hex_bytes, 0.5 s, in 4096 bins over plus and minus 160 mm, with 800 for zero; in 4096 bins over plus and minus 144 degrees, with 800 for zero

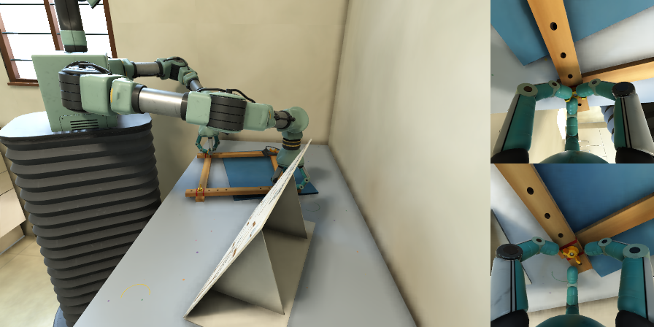R 156 461 842, 1 100 0, 84 0 55, 43, tips 0 -30 133, 25 14 133, -25 15 133. L -160 471 1172, -2 100 1, 30 2 -95, 10, tips 0 15 131, 8 -5 130, -12 -7 132. Base. Camera 500, 1 41 91, 100 -1 0

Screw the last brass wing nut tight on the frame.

83080480F7FB7FF56CB46800800800800800800800800800800800800800800800FFB800800800800800800800800800800800800
